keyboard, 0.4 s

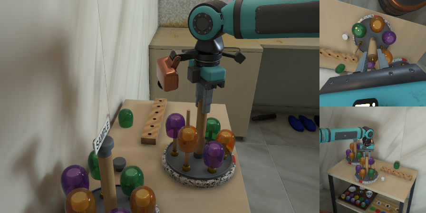R 118 340 637, 0 100 0, 34 0 -94, 27. Camera 1316, 0 47 88, 100 0 0

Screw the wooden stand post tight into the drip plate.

> e48 x6
